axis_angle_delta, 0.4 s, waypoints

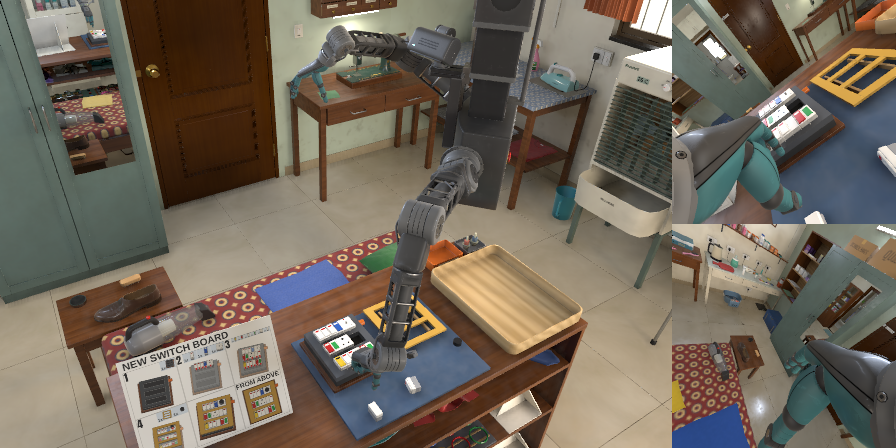R 586 39 652, 0 0 -100, 100 0 0, 96, tips 15 -12 123, 21 106 124, 4 106 125, -13 107 122. L 171 672 105, 1 1 -100, -76 65 0, 39, tips 15 -10 125, 15 -84 126, 6 -44 74, -10 -40 66. Base. Camera -79 1680 1380, 27 -77 -58, -94 -33 0

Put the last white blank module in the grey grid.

right position: 0.0 0.0 0.0
left position: -4.3 4.9 -2.1; rotation: 0.90 0.36 0.25 0.3; thumb: 0.0 0.0 0.0; index: 0.0 0.0 0.0; middle: 0.0 0.0 0.0; ring: 0.0 0.0 0.0
base: 0.0 0.0 0.0
